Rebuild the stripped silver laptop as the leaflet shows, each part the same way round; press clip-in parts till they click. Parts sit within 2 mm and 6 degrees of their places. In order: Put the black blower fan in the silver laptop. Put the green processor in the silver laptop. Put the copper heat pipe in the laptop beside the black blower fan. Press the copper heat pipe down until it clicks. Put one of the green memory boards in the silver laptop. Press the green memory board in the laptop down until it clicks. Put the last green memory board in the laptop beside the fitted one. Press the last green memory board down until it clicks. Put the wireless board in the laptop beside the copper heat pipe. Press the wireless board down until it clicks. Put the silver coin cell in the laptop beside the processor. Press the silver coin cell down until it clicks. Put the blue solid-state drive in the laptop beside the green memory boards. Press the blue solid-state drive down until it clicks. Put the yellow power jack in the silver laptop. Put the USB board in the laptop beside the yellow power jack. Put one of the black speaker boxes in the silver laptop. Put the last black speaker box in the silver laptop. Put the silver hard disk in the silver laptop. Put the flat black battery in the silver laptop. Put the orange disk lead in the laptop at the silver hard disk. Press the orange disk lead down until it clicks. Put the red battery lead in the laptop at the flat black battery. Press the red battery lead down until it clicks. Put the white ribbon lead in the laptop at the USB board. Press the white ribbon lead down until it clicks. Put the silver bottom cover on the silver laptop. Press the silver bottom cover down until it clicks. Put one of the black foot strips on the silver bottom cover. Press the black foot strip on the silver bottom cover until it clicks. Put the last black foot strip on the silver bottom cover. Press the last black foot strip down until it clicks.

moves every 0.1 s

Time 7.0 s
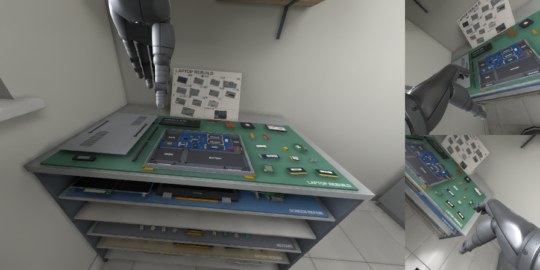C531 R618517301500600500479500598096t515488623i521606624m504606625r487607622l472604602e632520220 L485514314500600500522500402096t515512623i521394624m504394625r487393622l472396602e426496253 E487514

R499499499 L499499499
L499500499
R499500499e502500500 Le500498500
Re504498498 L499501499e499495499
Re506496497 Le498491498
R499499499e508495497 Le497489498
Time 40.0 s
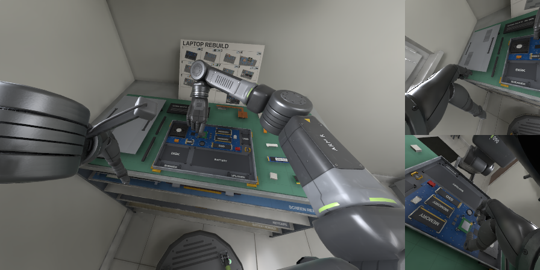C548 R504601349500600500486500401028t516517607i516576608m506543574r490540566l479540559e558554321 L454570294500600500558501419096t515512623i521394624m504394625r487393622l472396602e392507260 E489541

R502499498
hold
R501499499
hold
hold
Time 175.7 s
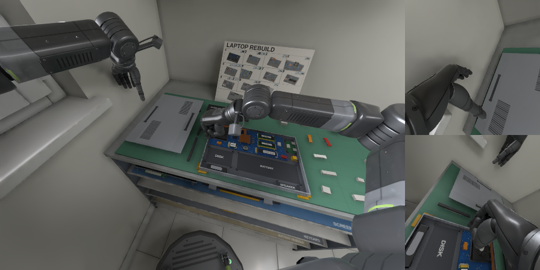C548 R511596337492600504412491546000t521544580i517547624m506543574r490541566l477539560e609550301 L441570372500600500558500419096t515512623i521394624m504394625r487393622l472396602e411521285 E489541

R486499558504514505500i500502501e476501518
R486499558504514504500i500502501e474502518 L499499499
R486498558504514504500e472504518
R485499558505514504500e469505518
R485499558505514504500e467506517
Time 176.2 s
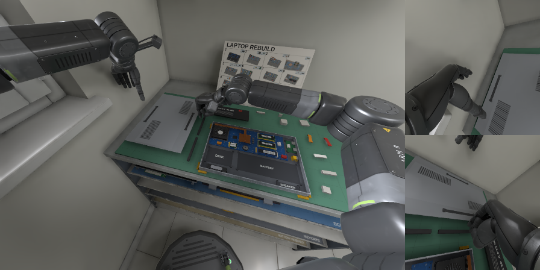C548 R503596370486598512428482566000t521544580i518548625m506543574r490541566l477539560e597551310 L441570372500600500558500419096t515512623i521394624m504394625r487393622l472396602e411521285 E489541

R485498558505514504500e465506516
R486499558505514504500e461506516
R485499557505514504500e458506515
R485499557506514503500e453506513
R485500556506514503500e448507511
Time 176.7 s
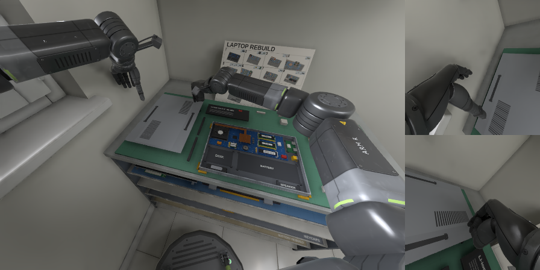C548 R497596396484596521444473579000t521544580i518548625m506543574r490541566l477539560e577554318 L441570372500600500559500419096t515512623i521394624m504394625r487393622l472396602e411521284 E489541

R486501552506513503500e444507508
R489504542505510502500
R493508529503507501500
R497509515502504500500
R499504505502502500500
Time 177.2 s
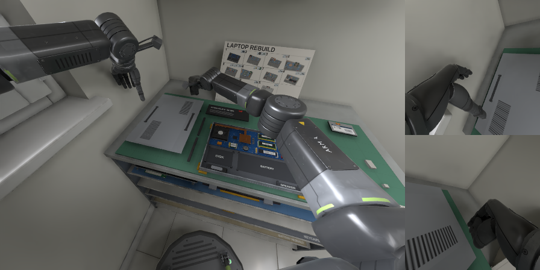C548 R492600418485594530460467585000t521544580i518548625m506543574r490541566l477539560e556557320 L441570372500600500558500419096t515512623i521394624m504394625r487393622l472396602e411521284 E489541

hold
hold
R500499498
hold
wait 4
R501505497
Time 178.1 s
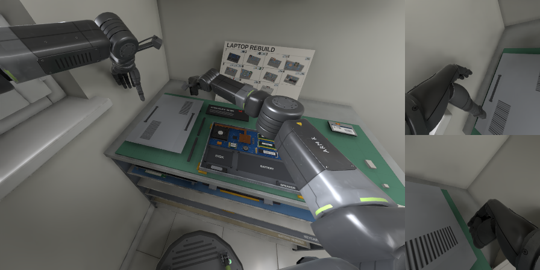C548 R492600419486594531460466585000t521544580i518548625m506543574r490541566l477539560e555558320 L441570372500600500558500419096t515512623i521394624m504394625r487393622l472396602e411521284 E489541

R501511496
R501514497
R500510497
R497506494
R494502490
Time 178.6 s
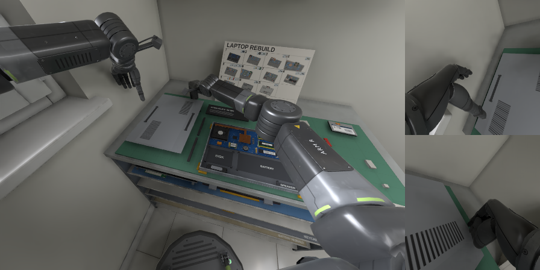C548 R491606418485594531460466585000t521544580i518548625m506543574r490541566l477539560e556561320 L441570372500600500558500419096t515512623i521394624m504394625r487393622l472396602e411521284 E489541

R491499489
R489498489
R486498489
R486498489
R487499489i499499500
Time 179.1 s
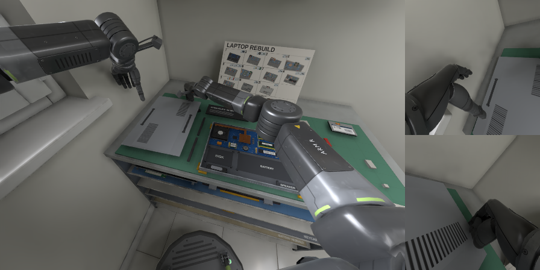C548 R486606413485594531460466585000t521544580i518548625m506543574r490541566l477539560e556561320 L441570372500600500558500419096t515512623i521394624m504394625r487393622l472396602e411521284 E489541

R488499489
R487499489
R487498489e494497500
R487498490
R489498491i499501500
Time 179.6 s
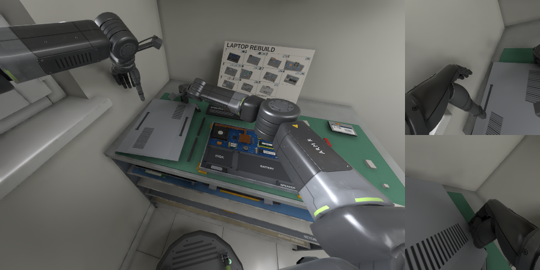C548 R479606409486594531460466585000t521544580i517547624m506543574r490541566l477539560e554560320 L441570372500600500558500419096t515512623i521394624m504394625r487393622l472396602e411521284 E489541

R494499495
R500498500i499502501
R503492503
R503484502
R502477501
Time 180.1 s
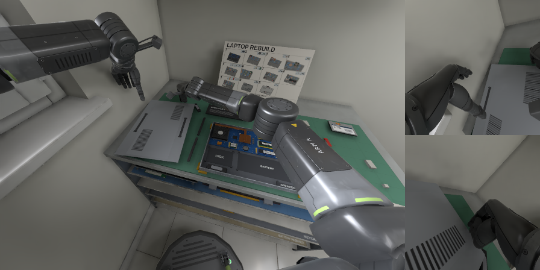C548 R478603409486594531460466585000t521544580i517548625m506543574r490541566l477539560e553559320 L441570372500600500558500419096t515512623i521394624m504394625r487393622l472396602e411521284 E489541

R501476499
R500483499i500499500
hold
R501498499
hold
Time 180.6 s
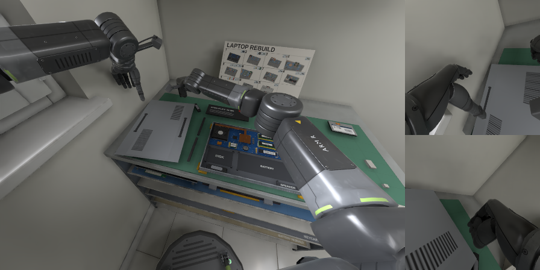C548 R478597409486594531460466585000t521544580i517547624m506543574r490541566l477539560e553556320 L441570372500600500558500419096t515512623i521394624m504394625r487393622l472396602e411521284 E489541

hold
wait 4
R501495499
R501491499
hold
R501496498
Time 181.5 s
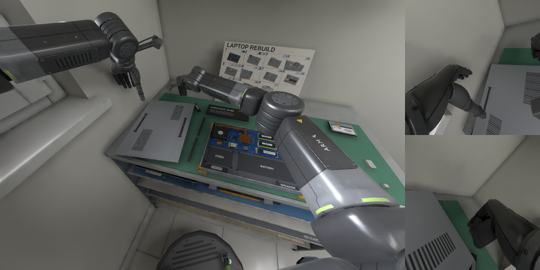C548 R478595409486594531460466585000t521544580i517547624m506543574r490541566l477539560e554555320 L441570372500600500558500419096t515512623i521394624m504394625r487393622l472396602e411521284 E489541

hold
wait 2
Rt500500502i499504501
Rt499499515i498518504
Rt497483537i497539504
Rt495455541i498549500l501500500
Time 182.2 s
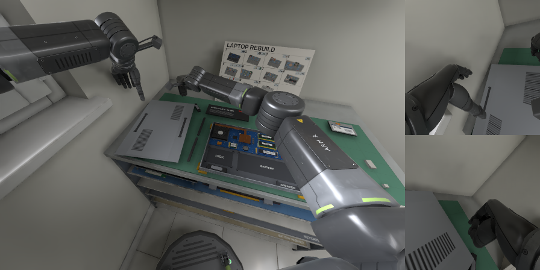C548 R478595409486594531460466585000t520542597i515563628m506543574r490541566l477539560e554555320 L441570372500600500558500419096t515512623i521394624m504394625r487393622l472396602e411521285 E489541

Rt496449527i500542496
Rt497460507
Rt499481498
hold
hold
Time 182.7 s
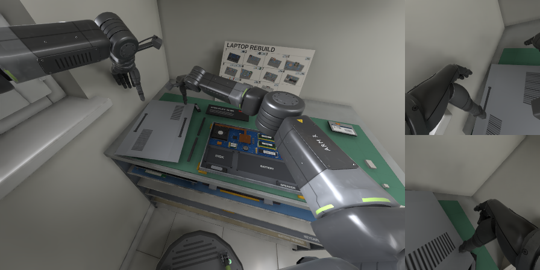C548 R478595409486594531460466585070t515489623i515604624m506543574r490540566l478539560e554555320 L441570372500600500558500419096t515512623i521394624m504394625r487393622l472396602e411521285 E489541

hold
R506497496497501499500t500509501i500496501
R513496493494501498500t500510501i500491501
R525497489490502495500t500509501i500495501
R533501486486503493500t500504500i500498499e515489500
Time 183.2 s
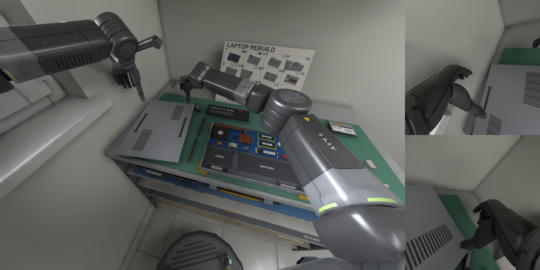C548 R485595406490597522461476589057t515498624i515597626m506543574r490540566l478539560e557553320 L441570372500600500558500419096t515512623i521394624m504394625r487393622l472396602e411521284 E489541

R538504484483503492500t500503501i500501500
R537508483482503493500t500509501i500493501m500500499r500500499l501501499
R527512487486502495500t500501500i500497500m501500500r499500500l501501500
R516514492492501497500t500505500i500495500
R506510496t500512500i500488501m500500497r500500498l500500498
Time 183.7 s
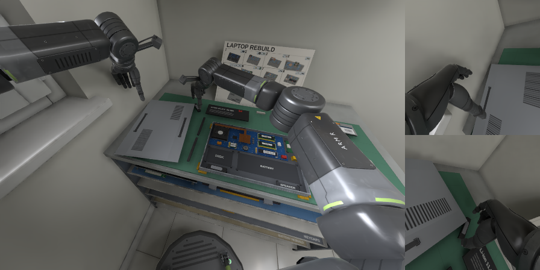C548 R498600400499600501463499593050t515503625i515592626m507543574r490540566l479539559e563551320 L441570372500600500558500419096t515512623i521394624m504394625r487393622l472396602e411521285 E489541

R502503498t500497500i500501500m499500500r500500501l500499500
Rr500500501
Rm500500502l500500501
hold
R500502499
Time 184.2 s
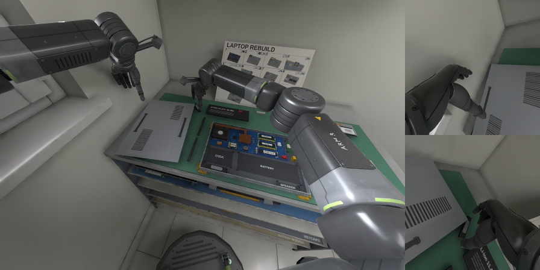C548 R499601399500600500463500593053t515501625i515593626m506543574r490540566l478539559e564552320 L441570372500600500558500419096t515512623i521394624m504394625r487393622l472396602e411521285 E489541

R500509500
R500514500500499499500
R500515499
R500510499
hold
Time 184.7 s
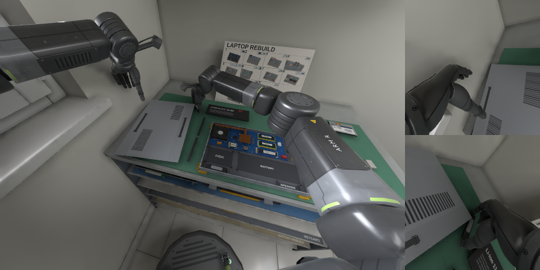C548 R499607400500600500462500593053t515500625i515593626m506543574r490540566l478539559e563555320 L441570372500600500558500419096t515512623i521394624m504394625r487393622l472396602e411521284 E489541

hold
R500499498
hold
Rt500501500i500499500
Rt500503500i500497500
R501499499
Rt500503500i500497500
Rt499503500i499497500
